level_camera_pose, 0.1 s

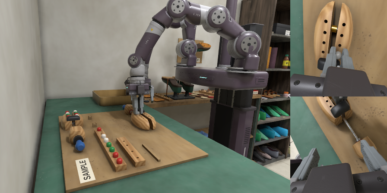R -8 211 967, 4 77 -64, -100 1 -5, 94. L -24 228 812, 6 99 -16, -92 0 -40, 14. Base. Camera 298, 1 19 98, 100 -3 0
R498553492504577436400501495094 L494557453506599484408500460014 B500500500

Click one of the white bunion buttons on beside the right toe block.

L494558453507599484408500460000
